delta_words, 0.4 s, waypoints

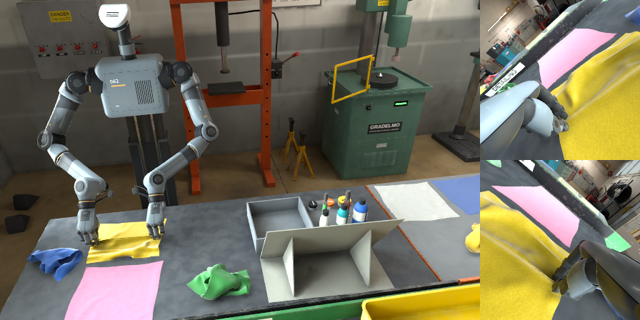R -604 944 1026, 0 100 -1, 9 -1 -100, 0, tips 15 35 124, 24 48 124, 6 50 124, -13 41 58. L -370 944 1053, 0 100 -1, -10 1 100, 0, tips 16 -36 124, 24 -52 125, 6 -50 125, -13 -41 58. Base. Camera 1782, -2 50 87, 100 4 0

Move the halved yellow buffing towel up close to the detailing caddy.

R left 1 up 13 tipaway 0t505530487i499485494m500488493r500501499 L right 1 up 13 tipaway 0t503470487i499514494m500514492r500499499 B500500500
